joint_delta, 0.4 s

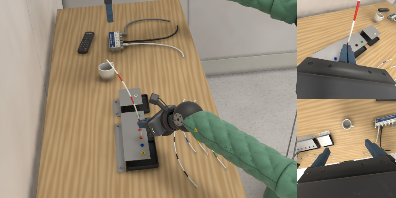R joints 100 36 -71 81 94 -116 48, 859 -218 298, 0 0 -100, 0 -100 0, 110. L joints 97 65 -96 120 77 -33 19, 787 206 109, 60 -60 -53, -70 -71 0, 1. Torso joints 452. Camera 838 1412 1101, -5 -80 -60, -99 10 -5

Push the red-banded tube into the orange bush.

L497499500499497502501499
